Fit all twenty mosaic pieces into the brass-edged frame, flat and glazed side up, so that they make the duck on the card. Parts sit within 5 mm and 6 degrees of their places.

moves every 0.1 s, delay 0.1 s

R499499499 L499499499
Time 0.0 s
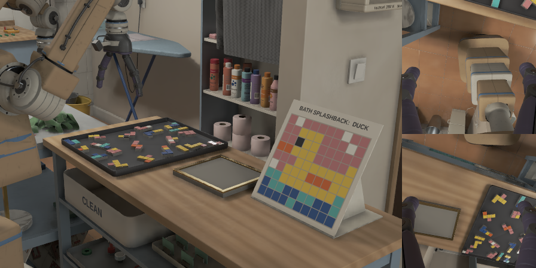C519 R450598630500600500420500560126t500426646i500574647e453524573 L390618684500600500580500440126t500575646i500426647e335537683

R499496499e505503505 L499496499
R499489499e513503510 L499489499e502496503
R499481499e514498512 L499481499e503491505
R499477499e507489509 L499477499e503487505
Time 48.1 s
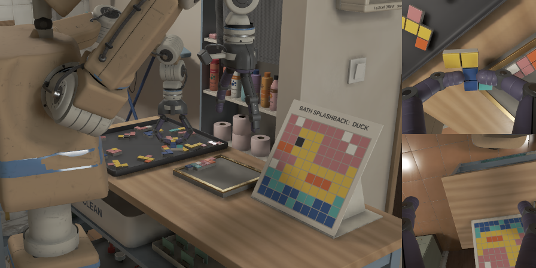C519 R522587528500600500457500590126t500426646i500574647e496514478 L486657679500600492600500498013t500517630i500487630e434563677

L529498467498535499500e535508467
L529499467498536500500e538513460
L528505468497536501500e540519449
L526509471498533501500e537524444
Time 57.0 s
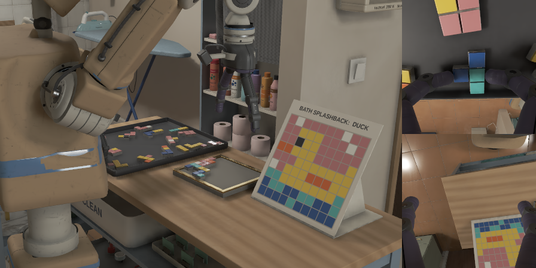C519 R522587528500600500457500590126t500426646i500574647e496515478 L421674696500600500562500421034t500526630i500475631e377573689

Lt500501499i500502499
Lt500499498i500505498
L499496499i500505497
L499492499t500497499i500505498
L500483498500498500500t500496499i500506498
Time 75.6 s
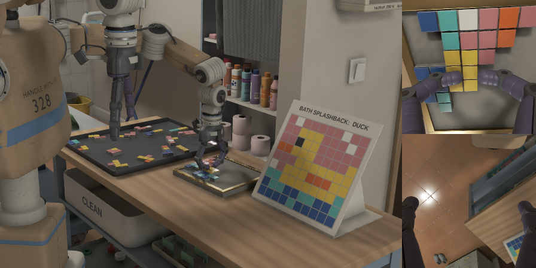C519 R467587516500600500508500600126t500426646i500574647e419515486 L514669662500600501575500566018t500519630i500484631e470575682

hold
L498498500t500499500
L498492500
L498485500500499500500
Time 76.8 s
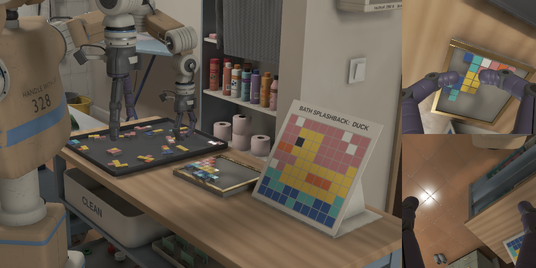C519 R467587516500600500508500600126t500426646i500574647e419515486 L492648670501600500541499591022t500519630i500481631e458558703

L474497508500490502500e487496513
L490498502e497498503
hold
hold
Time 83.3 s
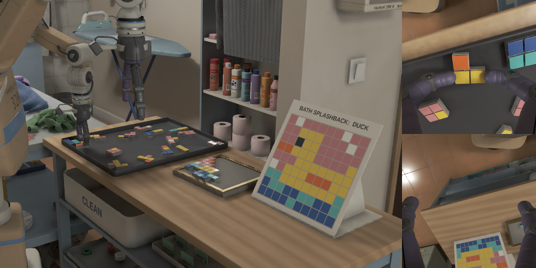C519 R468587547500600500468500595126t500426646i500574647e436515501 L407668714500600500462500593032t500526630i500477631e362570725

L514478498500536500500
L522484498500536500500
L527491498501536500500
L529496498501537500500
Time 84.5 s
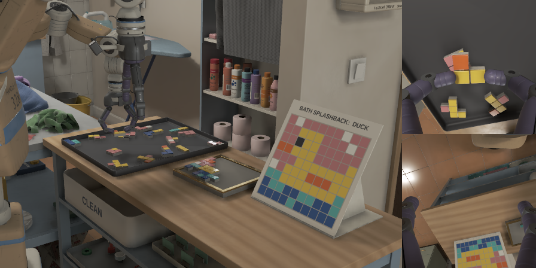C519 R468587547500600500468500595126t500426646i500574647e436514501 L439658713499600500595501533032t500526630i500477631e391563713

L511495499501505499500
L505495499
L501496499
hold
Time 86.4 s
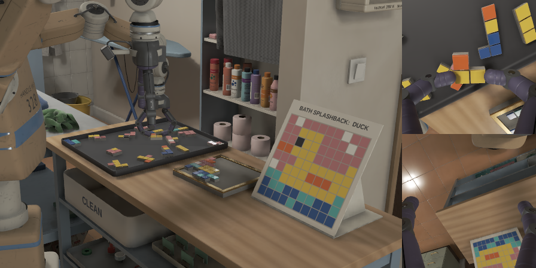C519 R478587532500600500480500598126t500426646i500574647e440515492 L474657699499600500600501510032t500526630i500477631e421563703

B535479452
B531482458
B525486467
B518490477
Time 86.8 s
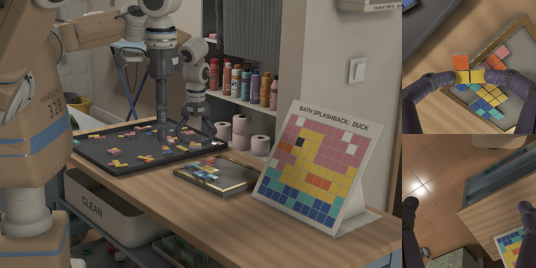C519 R486587513500600500493500600126t500426646i500574647e442515478 L505657680500600501600500496032t500526630i500477631e453563691

B509495489
hold
hold
hold
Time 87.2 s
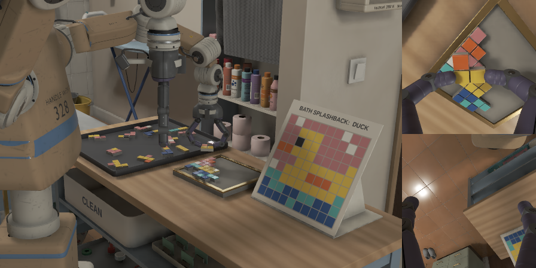C519 R487587509500600500496500600126t500426646i500574647e443514473 L511657675500600501600500493032t500526630i500477631e463563686

hold
hold
hold
hold
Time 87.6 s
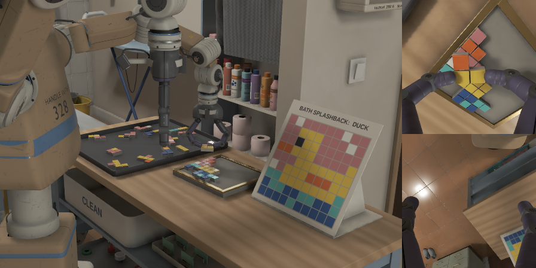C519 R487587509500600500496500600126t500426646i500574647e443515474 L511657675500600500600500493032t500526630i500477631e463563686

hold
hold
L503498487500510500500
L508499475501521500500
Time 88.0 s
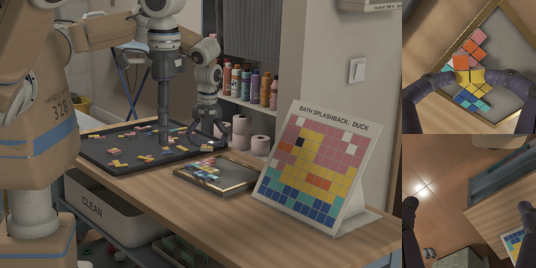C519 R487587509500600500496500600126t500426646i500574647e443515474 L511657675500600500600500491032t500526630i500477631e463563686

L510499467501527500500e516504475
L511501464501530500500
L511505464501532500500
L510510467501530499500
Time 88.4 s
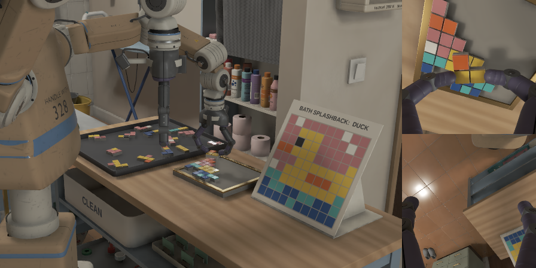C519 R487587509500600500496500600126t500426646i500574647e443514474 L516658660500600502587501451032t500526630i500477631e469563677

L507514475501524499500
L504516485500517499500e506517485
L501513492500509499500
L499509498
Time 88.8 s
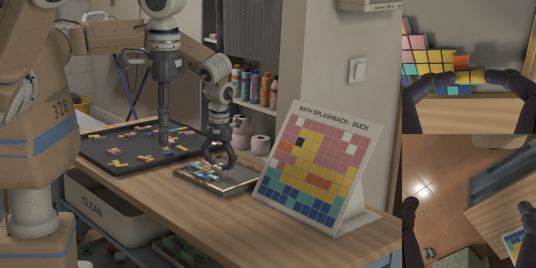C519 R487587509500600500496500600126t500426646i500574647e444514474 L519665651501600503566501425032t500526630i500477631e473568667

L498504500500500500500
hold
L499498500
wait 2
L499499501
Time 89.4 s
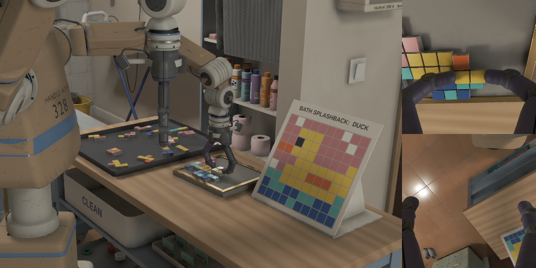C519 R487587509500600500496500600126t500426646i500574647e444514474 L520667650501600503566502425032t500526630i500477631e474570666

L499500501499499499500
L499504500
L498507500
L497504500
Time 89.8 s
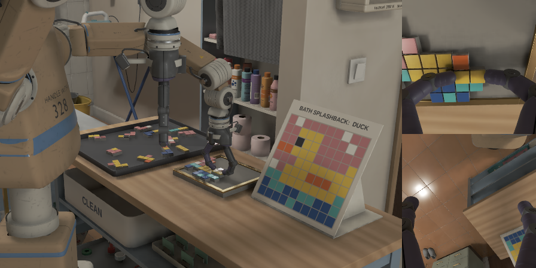C519 R487587509500600500496500600126t500426646i500574647e444514474 L520668651502600502566500425032t500526630i500477631e474571666

L497501500
L497499500
hold
hold
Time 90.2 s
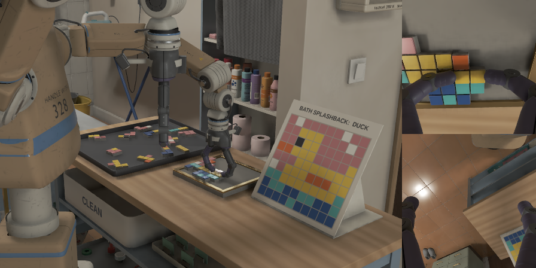C519 R487587509500600500496500600126t500426646i500574647e444514474 L519669650502600502566500425032t500526630i500477631e474571667

Lt500495498i500507497
Lt500498499i500503499
Lt500501500i500499500
Lt500504500i500497500
Lt500505500i500495500
Lt500503500i500495500
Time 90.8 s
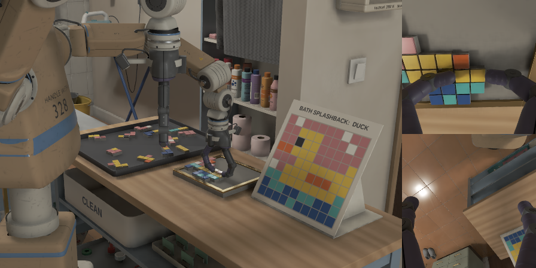C519 R487587509500600500496500600126t500426646i500574647e444514474 L519669651502600502566500425036t500528630i500475631e473571667

hold
Lt500499500
L499498500
L499493500
L498486501
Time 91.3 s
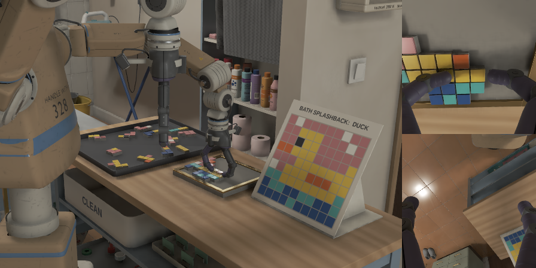C519 R487587509500600500496500600126t500426646i500574647e444514474 L519669650502600502566500425041t500530630i500471631e474571667

L498477501500494500500
L497468503500486500500
L493463513500476501500
L489465526499467501500
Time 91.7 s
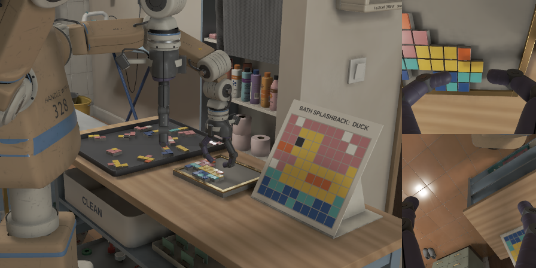C519 R487587509500600500496500600126t500426646i500574647e444514474 L519660651502600502574500432041t500529630i500471631e472566669

L485476537499463500500
L482488544499463501500
L481493547499463501500e482496526
L481495546500463500500e481495524
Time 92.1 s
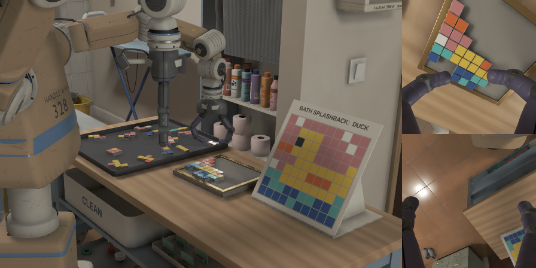C519 R487587509500600500496500600126t500426646i500574647e444514474 L513649667500600501598500480041t500529630i500471631e465561683

L481495546500463500500
L481495545499463500500
L483496540499467500500
L485496534500472500500
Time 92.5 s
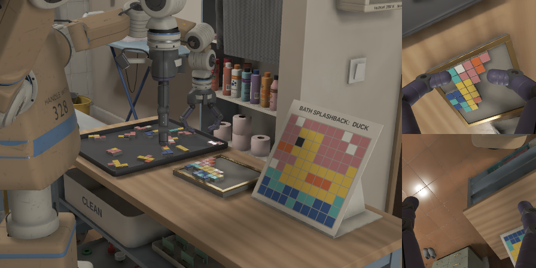C519 R487587509500600500496500600126t500426646i500574647e443515474 L506648687500600500593500536041t500529630i500471631e455561695

L491497520501484500500
L496498506501495500500
L499498499
hold
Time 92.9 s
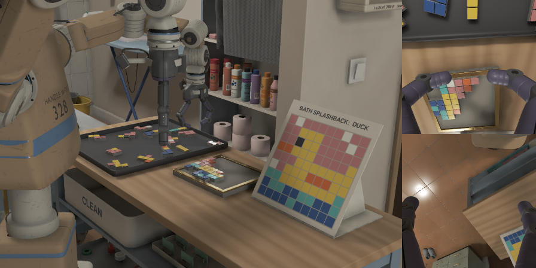C519 R487587510500600500496500600126t500426646i500574647e443515474 L502647697500600500580500560041t500529630i500471631e450562699

hold
L499498499500500500500
B499503504
B494512517
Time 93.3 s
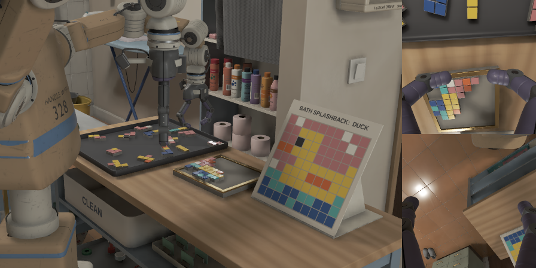C519 R487587510500600500496500600126t500426646i500574647e443515474 L502647697500600500580500560041t500529630i500471631e451562699

B488523533
B483532547
B480538556
B479540559
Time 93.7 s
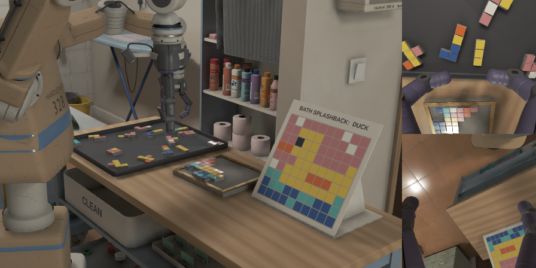C519 R487587531500600500485500599126t500426646i500574647e447514488 L480647719500600500573500569041t500529630i500471631e433562713

B480538556
B482533548
B488522532
B495511516
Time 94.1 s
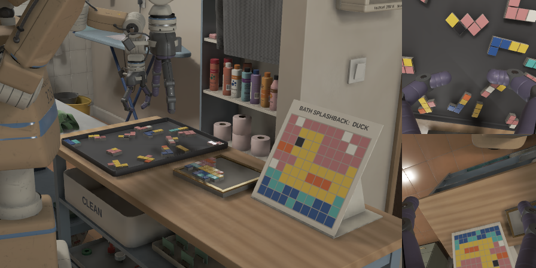C519 R483587560500600499470501595126t500426646i500574647e451515512 L448647745501600500561500579041t500529630i500471631e400562731

hold
hold
hold
hold
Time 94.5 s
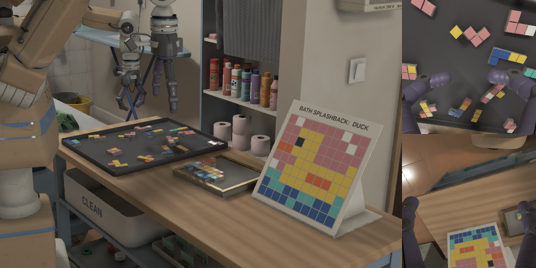C519 R484587562499600500468500595126t500426646i500574647e452515516 L445647746500600500560500580041t500529630i500471631e395562734

hold
hold
hold
hold
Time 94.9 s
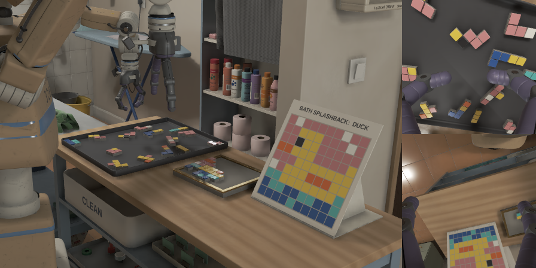C519 R483587562500600500468500595126t500426646i500574647e451515516 L445647746500600500560500580041t500529630i500471631e395562734

hold
L493511502500488500500t500503500i500497500
L488525506500475500500
L488534506500467500500
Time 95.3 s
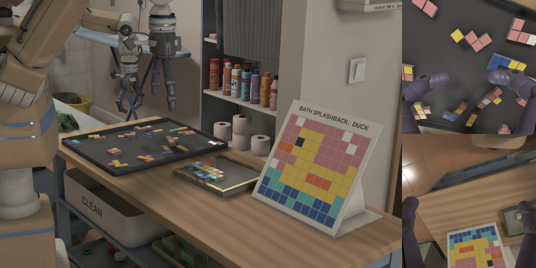C519 R483587562500600500468500595126t500426646i500574647e451515516 L443651747500600500549500587044t500531630i500470631e394563734

L492538504500465499500
L496535501500469499500
L498528499501476500500
L499518498501487500500
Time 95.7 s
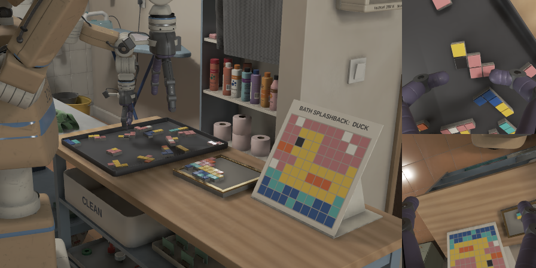C519 R483587562500600500468500595126t500426646i500574647e451515516 L440667749500600500503500600047t500532630i500469631e394573735

L499510498
L499503499500500499500
hold
hold
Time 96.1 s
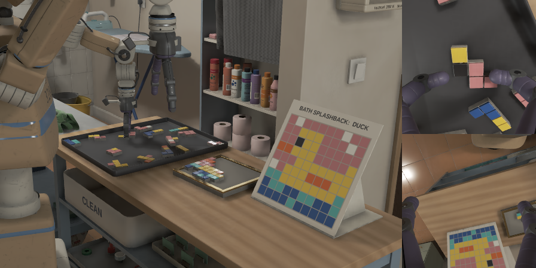C519 R483587562500600500468500595126t500426646i500574647e451515516 L440672749500600500496500600047t500532630i500469631e394576735

hold
hold
hold
L500498498
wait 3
L499502499t500496500i500504500
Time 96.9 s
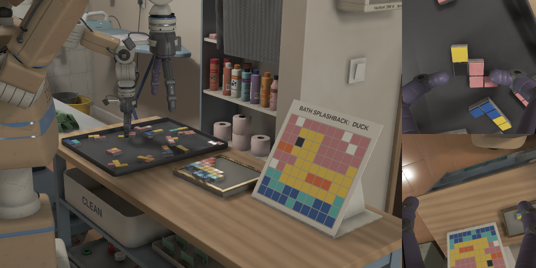C519 R483587562500600500468500595126t500426646i500574647e451515516 L441672749500600500496500600047t500532630i500469631e394576735

L499505499500501500500
Li500505500
L498499498t500494500i500505500
Li500505500
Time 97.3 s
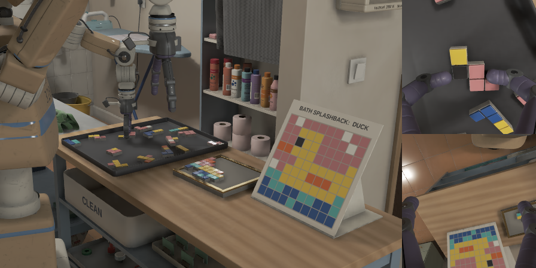C519 R483587562500600500468500595126t500426646i500574647e451515516 L441673749500600500497500600040t500529630i500472631e395577734

Li500505500
Lt500502499i500501499
Lt500500499i500504498
Lt500498498i500505497
Lt500497499i500506498
Lt500496499i500506498
Li500507498
L500493499t500495498i500508497
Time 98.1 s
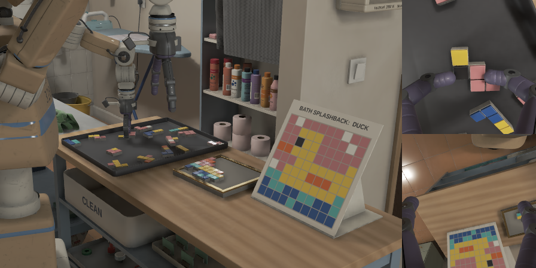C519 R483587562500600500468500595126t500426646i500574647e451515516 L440673749500600500497500600033t500526630i500476630e395577735

L500487499500498500500i500509497
L500476498500490500500
L501468495500481500500
L511470484500472500500e509485498
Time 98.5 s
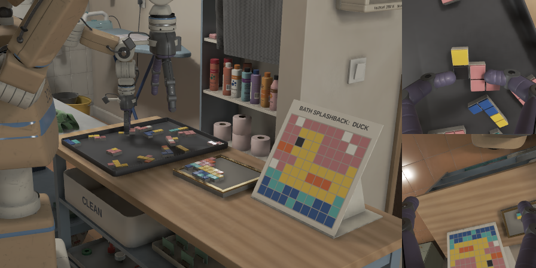C519 R483587562500600500468500595126t500426646i500574647e451515516 L441668749500600500490500600033t500526630i500477631e393575735

L521477473500467501500e522484491
L528486466500470501500e530489487
L530494463500477500500e530494482
L525497468499488500500e527496485
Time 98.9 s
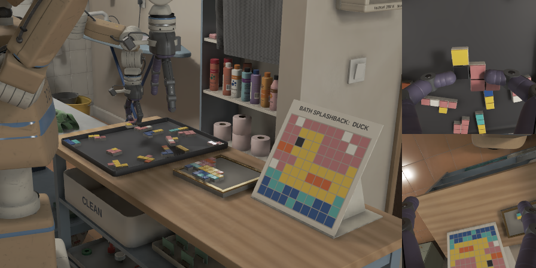C519 R483587562500600500468500595126t500426646i500574647e452515516 L449658739500600501448500586032t500526630i500477631e400569732

L519496476e522498487
L513495484e516497489
L506495490
L502495495
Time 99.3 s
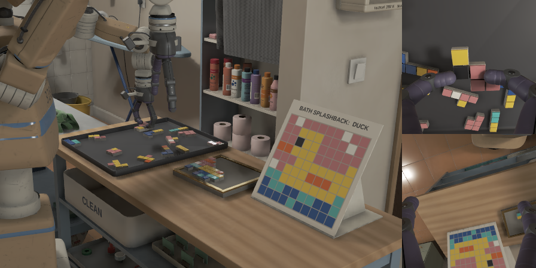C519 R483587562500600500468500595126t500426646i500574647e451515516 L458658728500600500440500580032t500526630i500477631e409567727

hold
hold
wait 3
L499499500
hold
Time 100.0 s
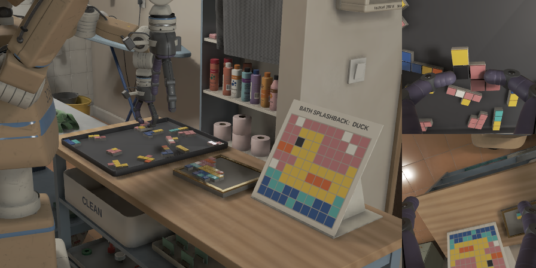C519 R483587562500600500468500595126t500426646i500574647e451515516 L459657727500600500440500580032t500526630i500477631e409567726

hold
hold
B501499496
B503495484
B505489469
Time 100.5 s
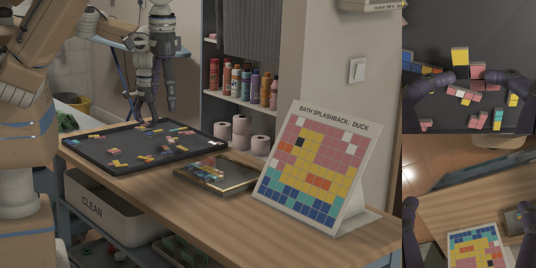C519 R483587562500600500469500595126t500426646i500574647e451515515 L460657727500600500440500580032t500526630i500477631e410567726

L500498497501500500500 B508484455
B510480443
B511478436
L498498499 B511477434
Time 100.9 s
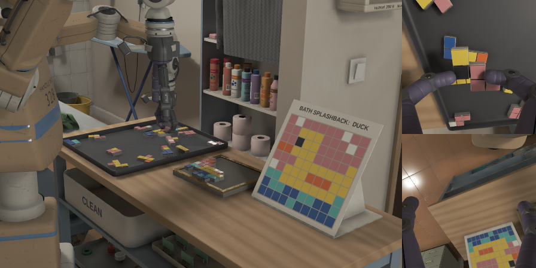C519 R483587543500600500481500598126t500426646i500574647e445515501 L481657710500600500451500587032t500526630i500477631e432567716

B510477435
B509480444
B508484453
B506489468
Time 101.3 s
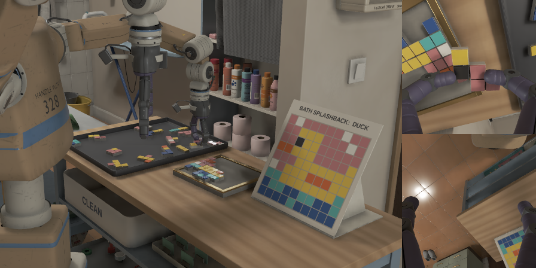C519 R477587517500600500501500600126t500426646i500574647e432515483 L507657681500600500469500595032t500526630i500477631e460567697

B503495485
hold
hold
hold
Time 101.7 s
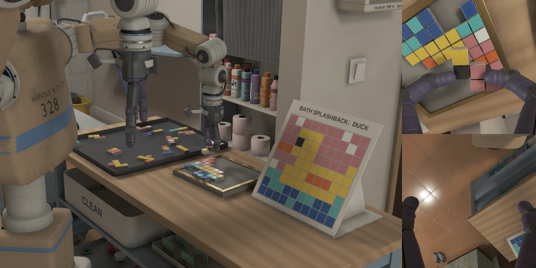C519 R474587509500600500506500600126t500426646i500574647e427514479 L514657671500600500474500597032t500526630i500477631e468567690

hold
hold
hold
hold
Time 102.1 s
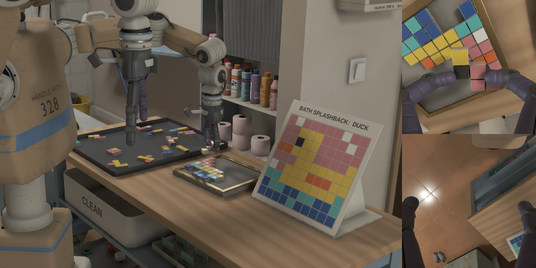C519 R475587509500600500506500600126t500426646i500574647e427515479 L514657672500600500474500597032t500526630i500477631e468567690

L508502509500486500500
L518507518500473499500
L517514516500471499500
L510518510501475499500
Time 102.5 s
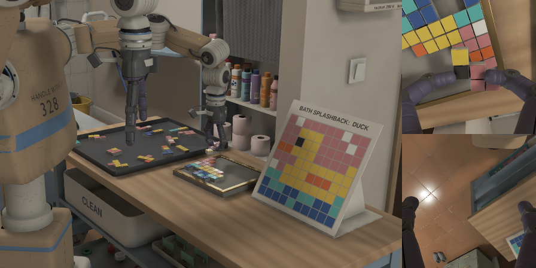C519 R474587510500600500506500600126t500426646i500574647e427515479 L518659676500600500455500589032t500526630i500477631e469569687

L504516505501484499500
L500510501501493499500
L498504500
hold
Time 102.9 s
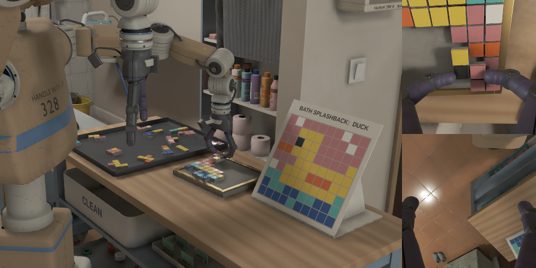C519 R475587510500600500506500600126t500426646i500574647e427515479 L522666679501600501434500575032t500526630i500477631e471575683

L498499499500500500500
hold
hold
hold
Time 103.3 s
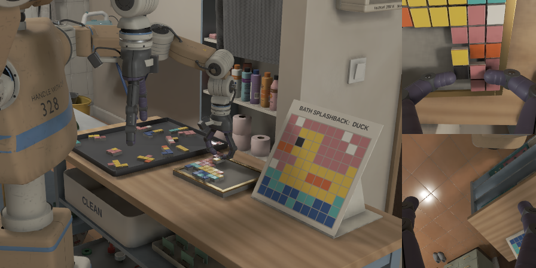C519 R475587510500600500506500600126t500426646i500574647e427515479 L522667679501600501434500575032t500526630i500477631e471575683

hold
L499497499
hold
L498498499
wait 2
L498504499500499500500
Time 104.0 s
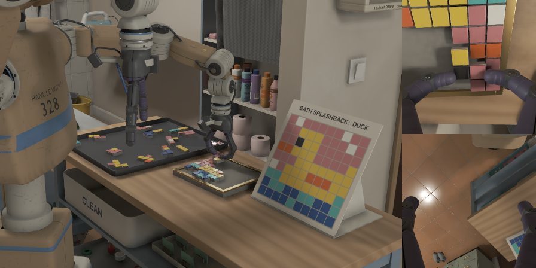C519 R475587510500600500506500600126t500426646i500574647e427515479 L522666678501600501434500575032t500526630i500477631e471575683

L498509499
L497506499
hold
hold
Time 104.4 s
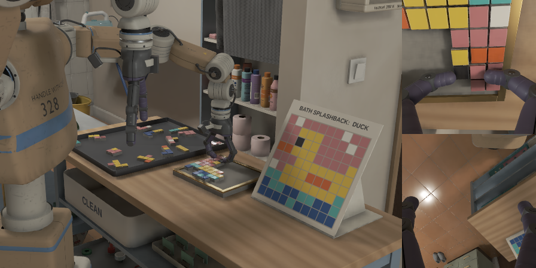C519 R475587510500600500506500600126t500426646i500574647e427515479 L521669678500600501434500575032t500526630i500477631e472577682

hold
Lt500497499i500505498
Lt500499500i500501500
Lt500502500i500498500
Lt500505500i500495500
L497499499t500504500
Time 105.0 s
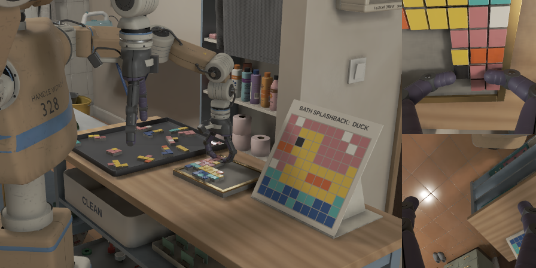C519 R475587510500600500506500600126t500426646i500574647e427515479 L521669678501600501434500575033t500526630i500477631e471577683

Lt500502500i500496500
hold
hold
L498496500
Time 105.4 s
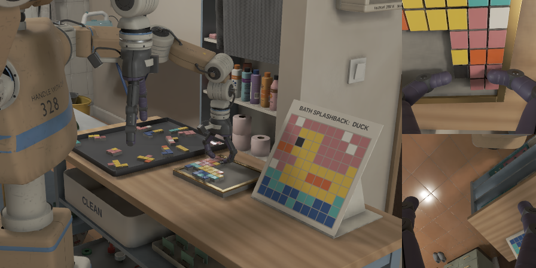C519 R475587510500600500506500600126t500426646i500574647e427515479 L521670678501600501433500575042t500530630i500471631e471577683

L498492500
L498485500500503500500
L497478502500507500500
L492475508500515500500
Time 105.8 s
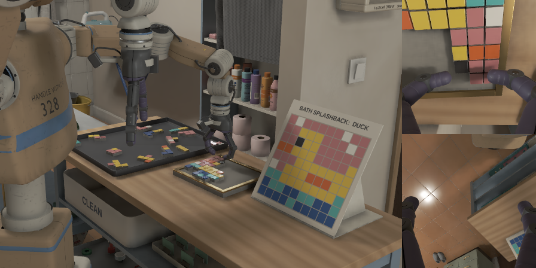C519 R475587510500600500506500600126t500426646i500574647e427515479 L521665678501600501436500577042t500530630i500471631e471575684

L485475516500526500500
L479481523500532501500
L476490527500533501500e483486522
L474496529500534501500
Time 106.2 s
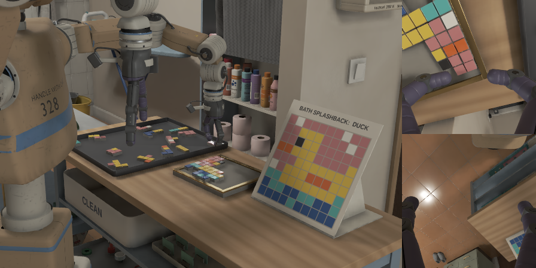C519 R474587510500600500506500600126t500426646i500574647e427515479 L515657687501600501471499596042t500530630i500471631e465568693

L474498530500535500500
L475499530500534500500
L474499530500534501500
L475500529500534501500
